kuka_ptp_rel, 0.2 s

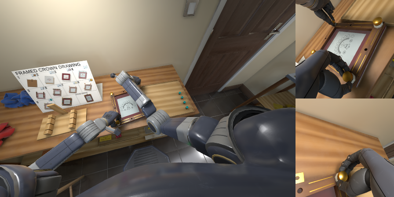R joints -32 44 7 52 -38 -78 63, 615 -21 856, 1 1 -100, 82 -57 0, 17, tips 15 30 124, 24 63 125, 6 63 125, -10 42 56, -22 42 51. L joints 83 50 -128 123 16 -57 38, 351 129 854, 0 -1 -100, -91 42 0, 21, tips 15 -30 124, 23 -67 126, 6 -65 124, -10 -42 57, -21 -41 52. Torso joints 620. Base. Head -13 57. Camera 101 -14 1467, 53 -12 -84, -22 -97 0

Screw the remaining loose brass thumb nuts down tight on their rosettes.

R: PTP_REL {A1 -0.83, A2 8.54, A3 1.44, A4 -14.63, A5 -5.14, A6 -6.35, A7 19.70}
R: GRIP(2.5)
R: SET_thumb({thumb_x 0.6, thumb_y -1.9, thumb_z -0.1})
L: PTP_REL {A1 3.97, A2 -11.01, A3 -4.81, A4 0.61, A5 -16.45, A6 -13.69, A7 14.36}
L: GRIP(21.9)
L: SET_thumb({thumb_x -0.8, thumb_y 3.9, thumb_z -0.4})
L: SET_middle({middle_x 0.0, middle_y -0.9, middle_z -0.7})
